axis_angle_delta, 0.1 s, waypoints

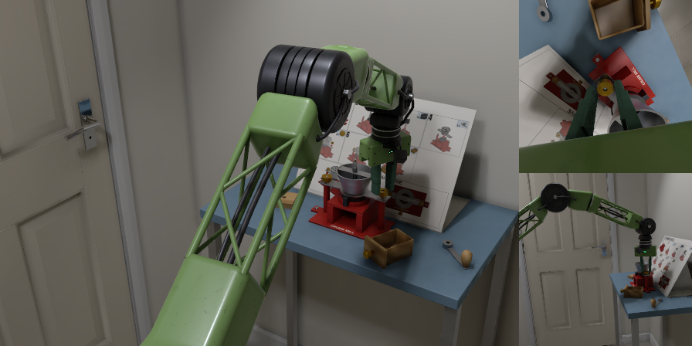R 1055 -85 106, 0 0 -100, -78 63 0, 29. Base. Camera -266 -352 832, 82 36 -45, 39 -92 -3

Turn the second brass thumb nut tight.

position: 0.0 0.0 -1.0; rotation: 0.00 0.00 1.00 26.8
base: 0.0 0.0 0.0
